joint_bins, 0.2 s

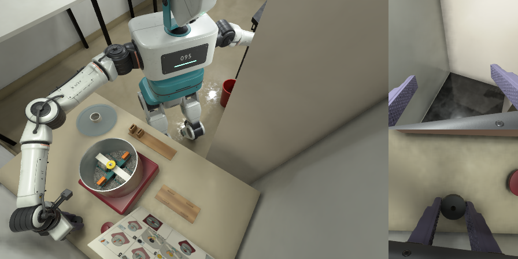R joints 88 65 -106 48 -79 77 -133, 470 -625 791, 0 0 -100, 91 42 0, 40. L joints -5 66 61 119 -74 91 -5, 394 392 1137, 72 -46 -52, -50 -86 6, 128. Torso joints 301. Base. Camera 682 -284 1627, -40 29 -87, 46 89 8

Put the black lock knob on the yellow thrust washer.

148 140 131 153 116 145 126 74 128 128 128 128 128 128 128 255 128 128 128 128
